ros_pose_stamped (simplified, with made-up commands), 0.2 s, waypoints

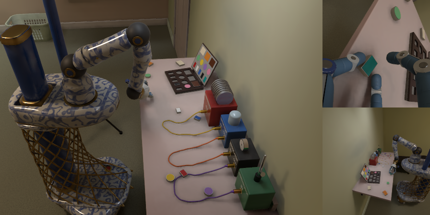R 330 255 28, 8 82 -57, 89 21 42, 39, tips 0 -28 146, 24 13 147, -24 14 147. Base. Camera 573 -1028 1002, -9 76 -65, 99 12 0
pose: {position: {x: 0.3303, y: 0.2550, z: 0.0281}, orientation: {x: -0.475, y: -0.747, z: -0.413, w: 0.212}}
gripper: {position: 0.0388}
thumb: {thumb_x: 0.0000, thumb_y: -0.0276, thumb_z: 0.1464}
index: {index_x: 0.0235, index_y: 0.0135, index_z: 0.1469}
middle: {middle_x: -0.0237, middle_y: 0.0139, middle_z: 0.1467}
base: {forward: 0.0000, left: 0.0000, turn_left: 0.000}

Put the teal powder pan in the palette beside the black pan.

pose: {position: {x: 0.3301, y: 0.2552, z: 0.0235}, orientation: {x: -0.474, y: -0.748, z: -0.413, w: 0.213}}
gripper: {position: 0.0314}
thumb: {thumb_x: 0.0000, thumb_y: -0.0245, thumb_z: 0.1459}
index: {index_x: 0.0184, index_y: 0.0109, index_z: 0.1454}
middle: {middle_x: -0.0195, middle_y: 0.0113, middle_z: 0.1452}
